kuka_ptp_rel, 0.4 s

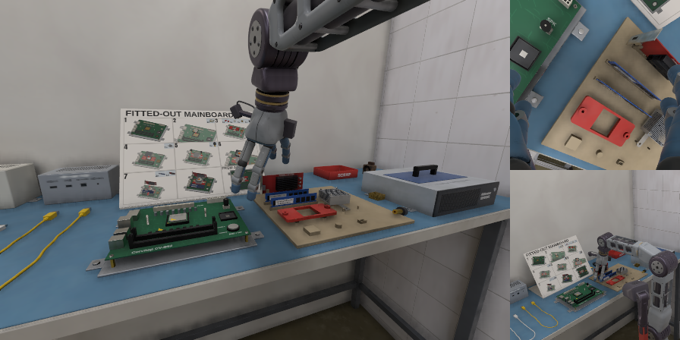R joints -3 -11 100 -5 69 54, 716 -1 111, 39 -7 -92, 58 -76 30, 126, tips 18 -80 143, 18 79 144, -18 79 144, -18 -79 144. Torso joints 39. Base. Head -19 12. Camera 305 160 214, 92 -32 -22, -32 -95 0

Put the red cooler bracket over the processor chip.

PTP_REL {A1 16.29, A2 -10.69, A3 15.27, A4 18.10, A5 -19.65, A6 2.45}
SET_thumb({thumb_x 0.0, thumb_y 2.0, thumb_z -0.1})
SET_index({index_x 0.0, index_y -0.9, index_z 0.0})
SET_middle({middle_x 0.0, middle_y -0.9, middle_z 0.1})
SET_ring({ring_x 0.0, ring_y 1.2, ring_z 0.1})
